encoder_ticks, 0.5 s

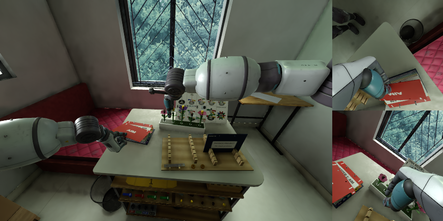R joints 135 33 -104 106 63 -72 81, 786 -19 215, 0 0 -100, 100 -1 0, 0, tips 21 43 154, 24 73 155, 9 55 93. L joints 115 68 -99 122 -116 48 56, 723 247 92, 89 -27 -36, 41 16 90, 0, tips 20 -50 152, 26 -65 154, 9 -56 79. Torso joints 381. Base. Head 0 32. Camera 243 0 573, 85 0 -53, 0 -100 0
3589,2420,868,3252,2765,1229,2964,0,21,43,154,24,73,155,9,55,93,3353,2817,925,3435,726,2596,2688,0,20,-50,152,26,-65,154,9,-56,79,381,0,0,2048,2047,2412

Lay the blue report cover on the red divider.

3609,2549,842,3362,2722,1213,3000,3,21,41,154,23,75,156,9,55,92,3364,2780,949,3376,791,2591,2712,0,32,-70,145,29,-45,146,9,-56,79,381,0,0,2048,2046,2414
